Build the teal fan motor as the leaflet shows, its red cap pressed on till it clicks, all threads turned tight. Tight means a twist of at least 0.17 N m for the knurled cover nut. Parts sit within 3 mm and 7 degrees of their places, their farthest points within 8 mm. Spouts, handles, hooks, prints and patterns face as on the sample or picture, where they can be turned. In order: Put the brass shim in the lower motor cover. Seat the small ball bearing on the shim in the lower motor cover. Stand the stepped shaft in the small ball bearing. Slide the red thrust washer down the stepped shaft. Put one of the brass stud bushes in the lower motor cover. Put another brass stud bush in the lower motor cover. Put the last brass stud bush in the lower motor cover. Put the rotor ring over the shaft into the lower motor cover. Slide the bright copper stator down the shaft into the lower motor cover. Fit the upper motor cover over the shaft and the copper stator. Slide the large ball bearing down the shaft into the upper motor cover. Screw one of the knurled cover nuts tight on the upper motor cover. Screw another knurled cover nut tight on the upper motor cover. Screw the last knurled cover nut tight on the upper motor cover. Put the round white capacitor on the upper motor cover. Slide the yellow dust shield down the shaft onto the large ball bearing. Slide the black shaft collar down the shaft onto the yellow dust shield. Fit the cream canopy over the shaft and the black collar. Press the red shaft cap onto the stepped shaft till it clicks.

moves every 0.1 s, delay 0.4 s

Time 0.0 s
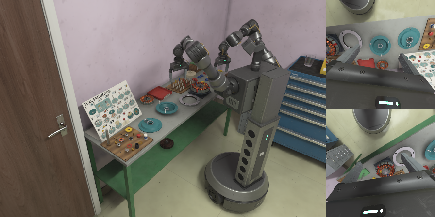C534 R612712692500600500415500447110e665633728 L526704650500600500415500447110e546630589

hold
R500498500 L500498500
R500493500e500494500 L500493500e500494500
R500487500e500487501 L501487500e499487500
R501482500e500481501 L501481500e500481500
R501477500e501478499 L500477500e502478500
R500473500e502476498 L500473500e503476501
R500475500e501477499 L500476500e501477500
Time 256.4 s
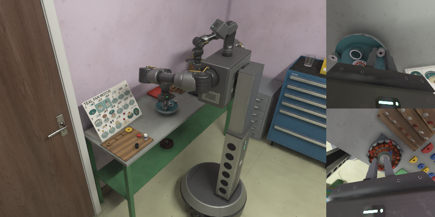C534 R570740739500600500481500598019e624647755 L503768651500600500413500450023e473674605

L499500499500555500500
L499500500500555500500
L499500500500555500500
L498500500500555500500
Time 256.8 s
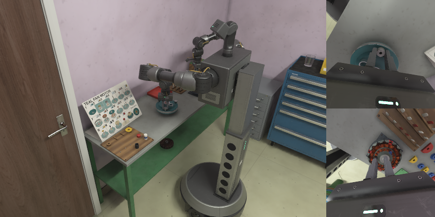C534 R570740739500600500481500598019e624647755 L503768651500600500402500519023e473670607

L498500500500555501500e504487507
L498499500500555501500
L498499500500555501500
L498499501500555500500e505485507
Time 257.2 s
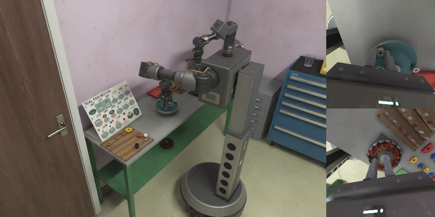C534 R571740739500600500481500598019e624647755 L504768651500600500447500585023e474666608

L498499501500555500500e504491505
L498499501501556501500e501498501
L498499501501555501500e500499500
L498499502500555500500e499502499
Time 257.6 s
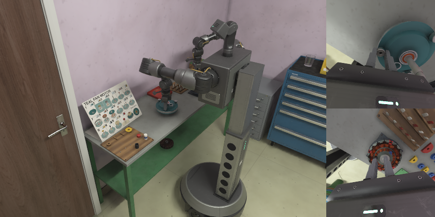C534 R571740739500600500481500598019e624647755 L504768651500600500526500597023e476662610

L499499502500554500500
L499499502501555500500e500498500
L499499502501556500500e498500498
L499499502501555500500
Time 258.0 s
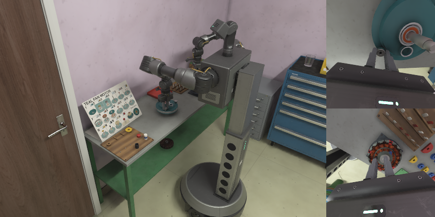C534 R570740739500600500481500598019e624647755 L504768650500600500588500547023e476659612

L500499502501555500500e498501498
L500499502500555500500
L500499502500555499500e499499499
L500499501500555499500e498500498
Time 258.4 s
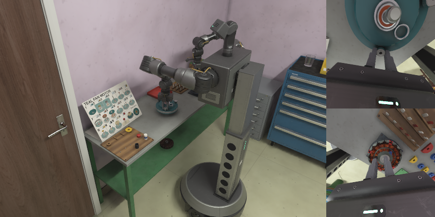C534 R570740739500600500481500598019e624647755 L503768650500600499595500468023e476660612

L500499501500555500500
L500499501500555500500
L500499501500551500500
L500499501500533500500
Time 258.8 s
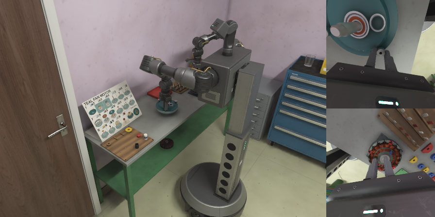C534 R570740739500600500481500598019e624647755 L503768651500600500532500405023e476660612

hold
L500499500500502500500
hold
L500499500500500500510
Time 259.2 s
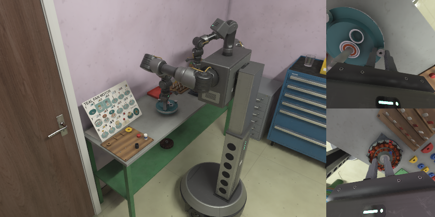C534 R570740739500600500481500598019e624647755 L503768651500600500458500409023e478656614

L500499500500500500508
hold
hold
L500500500500496500500
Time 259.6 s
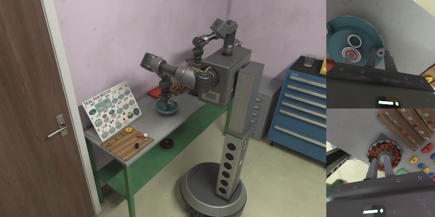C534 R570740739500600500481500598019e624647755 L503768651500600500454500411023e478656614

L500500500500477500500
L500500499500456500500
L500501499500447500500
L500501500500445500500
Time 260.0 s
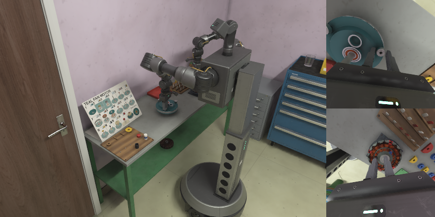C534 R570740739500600500481500598019e624647755 L503768651500600500455500411031e478656614

L500500500500445500500
L500499500500445500500
L501500499500445500500e497510495
L500500499500445501500
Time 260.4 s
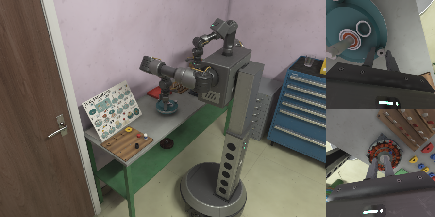C534 R570740739500600500481500598019e624647755 L503768651500600500516500401031e476660612

L500500500500445501500
L500500500500445500500
L500500500500445500500
L500500500500444500500
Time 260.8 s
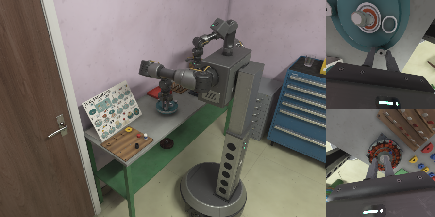C534 R570740739500600500481500598019e624647755 L503768651500600500583500444031e474665609

L500500500500445500500e499510497
L500500500500445501500
L501500500500445501500e499503498
L500500500500445500500e500499500
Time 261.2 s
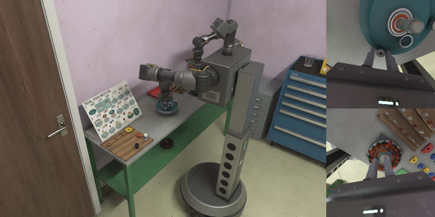C534 R570740739500600500481500598019e624647755 L503768651500600500597500523031e473670606

L500500500500445500500e500499500
L500500499500445500500e500496501
L500500499500445500500
L500499500500445500500e500500500
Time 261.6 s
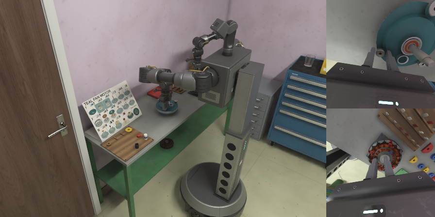C534 R570740739500600500481500598019e624647755 L503768651500600500550500587031e473674605

L500500500500445500500e500497501
L500500500500445500500
L501500500500445500500e500500500
L500500500500444500500e500499500
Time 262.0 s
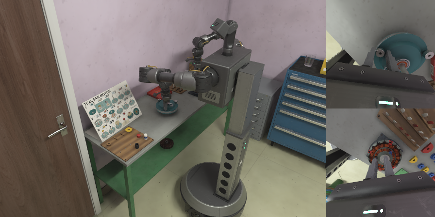C534 R570740739500600500481500598019e624647755 L503768651500600500471500596031e473673605

L500499500500445500500e500500500
L500500499500445500486e500499500
L500500499500445500500
L500500500500449500500e500505499
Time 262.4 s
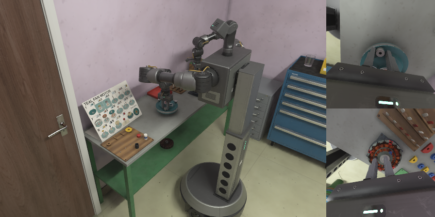C534 R570740739500600500481500598019e624647755 L503768651500600500410500544031e473673605

L500500500500467500500
L500500500500491500500
L500500500500521500492
L500500500500543500500
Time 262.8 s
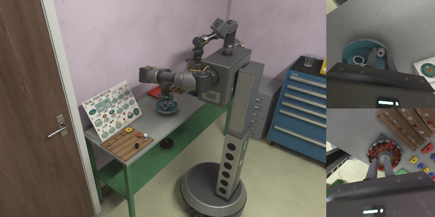C534 R570740739500600500481500598019e624647755 L503768651500600500406500465023e473674605

L500500500500553500500
L500500500500555500500e501488504
L500500500500555500500
L500500500500555500500
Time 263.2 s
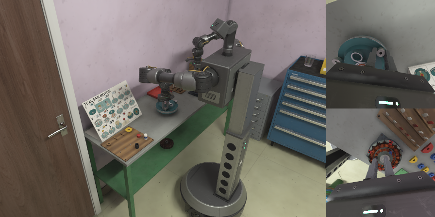C534 R570740739500600500481500598019e624647755 L503768651500600500405500468023e473674605

L499500500500555500500e503488506
L499500500500555500500
L499500500500555500500
L499500500500555500500e504486508
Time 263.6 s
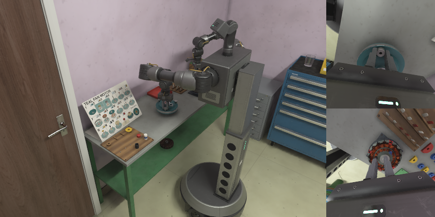C534 R570740739500600500481500598019e624647755 L503768651500600500412500547023e473670607

L499500500500555500500
L499500501500554501500
L499500501500555501500
L499500501500555500500e501497502
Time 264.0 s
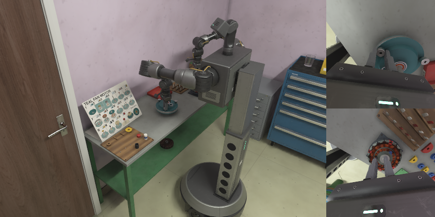C534 R570740739500600500481500598019e624647755 L503768651500600500484500599023e475663610

L499500501500555500500
L499500501500555500500e499502499
L499500501501555500500
L499500501501555500500e498501498
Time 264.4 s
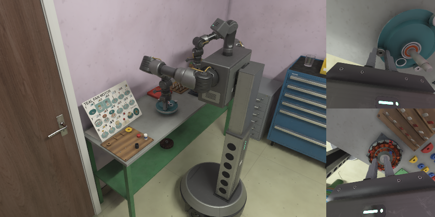C534 R570740739500600500481500598019e624647755 L503768651500600500553500585023e476660612

L499500501500555500500
L500500501500555500500e500502500
L500500501500555500500
L500500501500556500500e499498500
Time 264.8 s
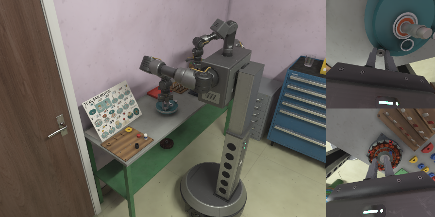C534 R570740739500600500481500598019e624647755 L503768651500600500598500520023e476659612

L500500501500555500500e499503499
L500500501500554499500
L500500501500554499500e499500499
L500500501500555500500
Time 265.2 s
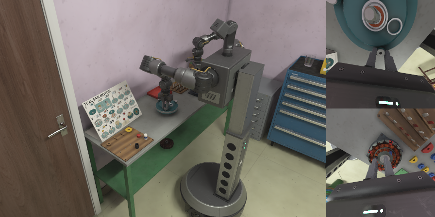C534 R570740739500600500481500598019e624647755 L503768651500600500581500442023e477659612

L500499501500555500500
L500499501500552500500
L500499501500532500500
L500499500500512500500
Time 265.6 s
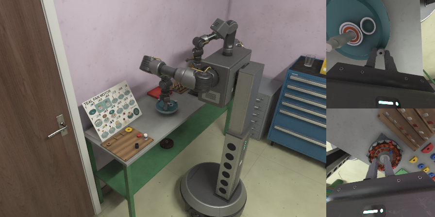C534 R570740739500600500481500598019e624647755 L503768651500600500504500400023e477659612

hold
hold
hold
hold
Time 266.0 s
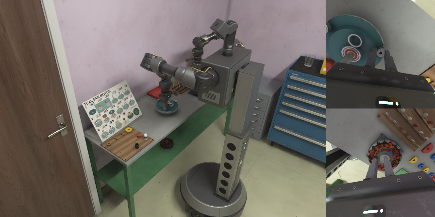C534 R570740739500600500481500598019e624647755 L503768651500600500456500410023e478656614

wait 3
L500498500500500500510
L500498500500500500508
hold
L500499500
L500501500500488500500
L500501500500466500500
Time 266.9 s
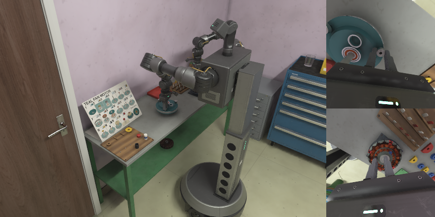C534 R570740739500600500481500598019e624647755 L503768651500600500455500411023e478656614

L500501499500451500500
L501500499500446500500
L500500500500445500500
L500500500500445500500
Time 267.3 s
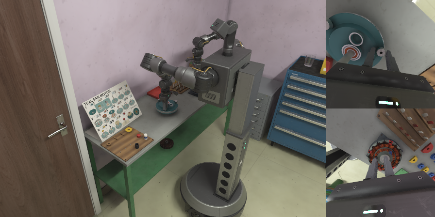C534 R570740739500600500481500598019e624647755 L503768651500600500468500405031e478656613

L500500500500445500500
L500500500500444500500
L500500500500445501500
L500500499500445501500
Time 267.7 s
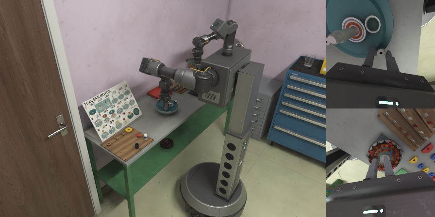C534 R570740739500600500481500598019e624647755 L503768651500600500545500411031e476662610

L500500499500446500500e499509497
L500500500500445500500
L501500500500445500500
L501501499500445500500
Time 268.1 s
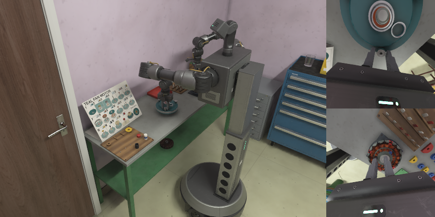C534 R570740739500600500481500598019e624647755 L503768651500600500596500473031e474667608

L500500500500445500500e499504498
L500500500500445500500e500498501
L500499500500445501500
L500499500500444501500e500499500
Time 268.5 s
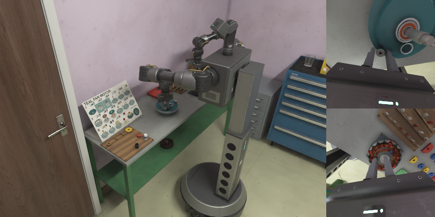C534 R570740739500600500481500598019e624647755 L503768651500600500586500551031e473672606

L500500499500444500500e501498502
L500500500500445500500
L500501500500445500500e500500500
L500500500500445500500
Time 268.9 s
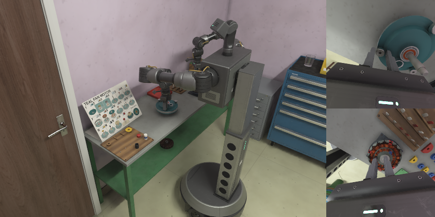C534 R570740739500600500481500598019e624647755 L503768651500600500521500598031e473674605

L500499500500445500500e500500500
L500500499500445500500e500496501
L500500500500445500500
L500500500500445500500e500499500
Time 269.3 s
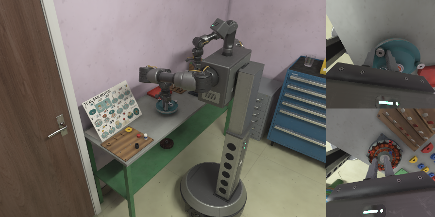C534 R570740739500600500481500598019e624647755 L503768651500600500443500582031e473674605

L500500499500445500486e500499500
L500499500500445500500
L500500500500457500500
L500500500500478500500
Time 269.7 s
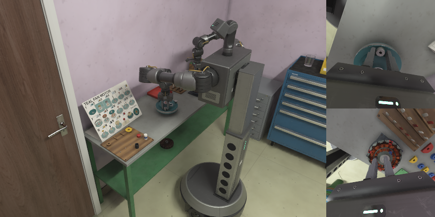C534 R570740739500600500481500598019e624647755 L503768651500600500400500505031e473673605

L500500500500507500500e500497501
L500500500500534500492
L500500500500550500500e500488503
L500500500500554500500
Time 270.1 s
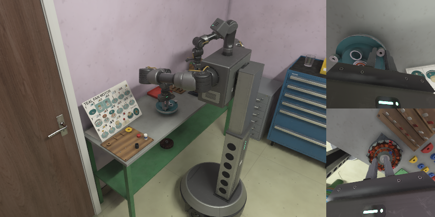C534 R570740739500600500481500598019e624647755 L503768651500600500415500448023e473676604

L500500500500554500500
L500500500500555500500e502488505
L499500500500555500500
L499500500500555500500
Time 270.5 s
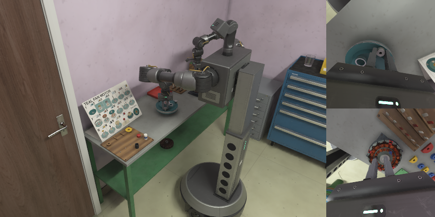C534 R570740739500600500481500598019e624647755 L503768651500600500400500499023e473673605

L499500500500555500500e503486506
L499500500500555500500
L499500500500555500500
L499500500500555500500
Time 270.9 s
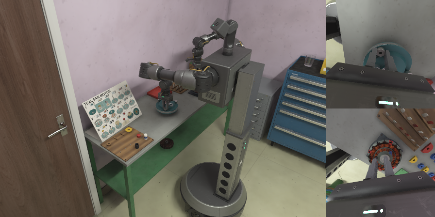C534 R571740739500600500481500598019e624647755 L503768651500600500430500572023e474668608

L499500501500555500500e504486507
L499500501500555500500e503492505
L499499501500556501500
L499499501500555501500e500498501
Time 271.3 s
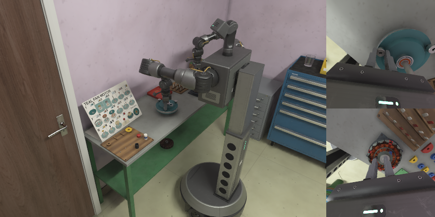C534 R571740739500600500481500598019e624647755 L503768651500600500504500600023e475663610

L499499501500555500500e498502498
L499499501500555500500
L499499501501555500500e499500499
L500499501501555500500
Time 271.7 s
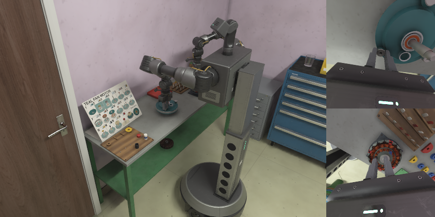C534 R570740739500600500481500598019e624647755 L503768651500600500582500557023e477659612

L500499501501555500500e500502499
L500499501500555500500
L500499501500555500500e499501499
L500499501500555500500
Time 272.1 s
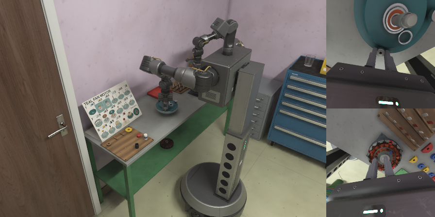C534 R570740739500600500481500598019e624646755 L503768651500600500599500489023e476659612

L500499501500555500500e500501500
L500499501500556500500e499501499
L500499501500555499500
L500499501500555499500
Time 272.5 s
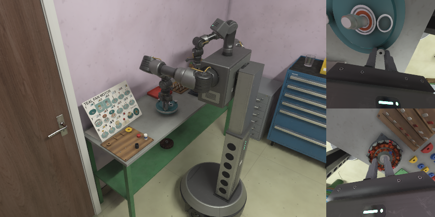C534 R570740739500600500481500598019e624647755 L503768651500600500560500420023e477659612

L500499501500543500500
L500499500500521500500
hold
hold
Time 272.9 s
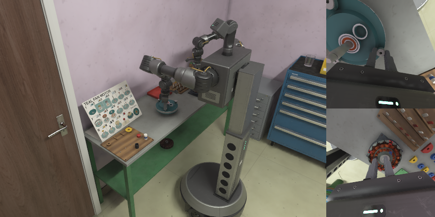C534 R570740739500600500481500598019e624647755 L503768651500600500483500402023e477659612

hold
L500499500500500501510
L500499500500500501508
L500499500500500500500
hold
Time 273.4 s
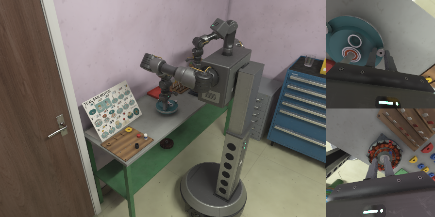C534 R570740739500600500481500598019e624647755 L503768651500600500455500411023e478657613

L500500500500488500500
L500500500500467500500
L500500499500452500500
L500500499500447500500
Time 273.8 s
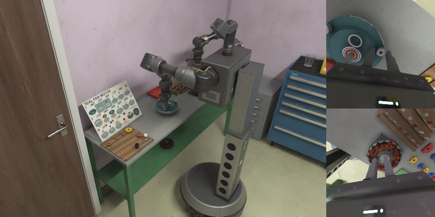C534 R570740739500600500481500598019e624647755 L503768651500600500455500411031e478656613

L500500500500446500500
L500500500500446500500
L501500500500446500500
L500500500500446500500e498509497
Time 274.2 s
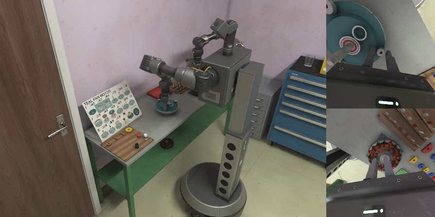C534 R570740739500600500481500598019e624647755 L503768651500600500495500400031e476659612

L500500500500447500500
L500500500500447501500
L500500500500446501500
L500500500500446500500
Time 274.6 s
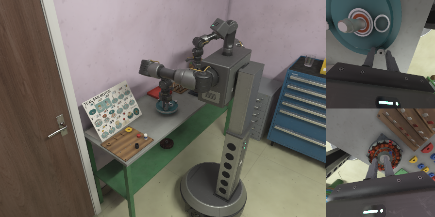C534 R570740739500600500481500598019e624647755 L503768651500600500569500427031e474665609

L500500500500446500500
L501500499500447500500
L500500500500446500500e499506497
L500500500500446500500e501498502
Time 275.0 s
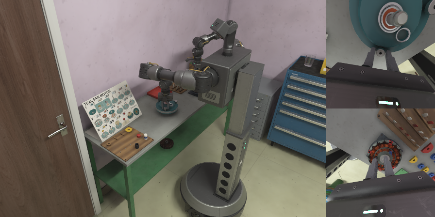C534 R570740739500600500481500598019e624647755 L503768651500600500600500498031e474669607

L500500500500447501500
L500500500500447501500e500500500
L500500499500446500500e500497501
L500499500500446500500
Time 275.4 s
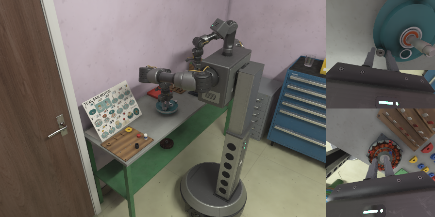C534 R570740739500600500481500598019e624647755 L503768651500600500571500570031e473674605

L500500500500447500500e500499500
L500500499500446500500e501498502
L500499500500446500500
L501500500500447500500e500500500
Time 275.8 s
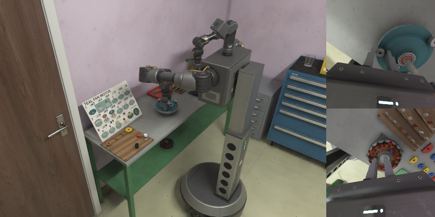C534 R570740739500600500481500598019e624647755 L503768651500600500499500600031e473673605

L500500500500447500487e500497501
L500500500500446500500e500500500
L500500499500457500500e500496501
L499500500500479500500
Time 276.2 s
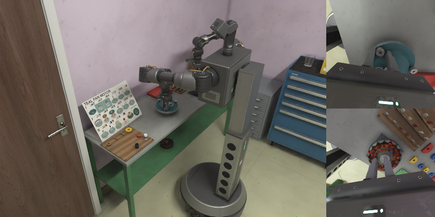C534 R570740739500600500481500598019e624647755 L503768651500600500428500569031e473674605

L500500500500507500490
L500500500500533500490
L500500500500548500490e502489505
L499500500500554500500
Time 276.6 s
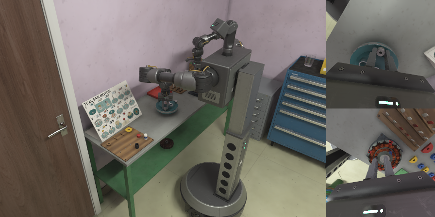C534 R570740739500600500481500598019e624647755 L503768651500600500400500500023e473672606

L499500500500554500500
L499500500500554500500e502486504
L499500500500553500500
L499500500500554500500
